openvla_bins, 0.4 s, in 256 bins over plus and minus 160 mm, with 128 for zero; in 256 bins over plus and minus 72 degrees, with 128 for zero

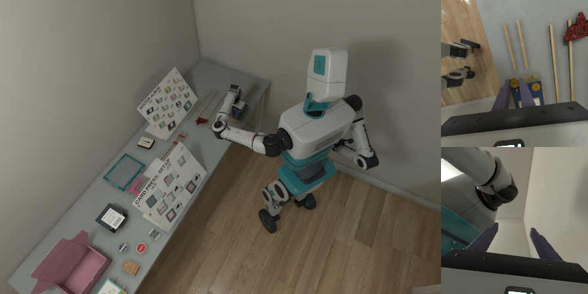R 648 -182 1528, -41 -70 -59, 42 -72 56, 90. L 98 -206 1795, 6 53 85, -82 -46 34, 23. Base. Camera 1487, -6 -53 -85

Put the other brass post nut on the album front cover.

128 128 128 128 128 128 179 129 125 130 127 128 127 1 128 128 128
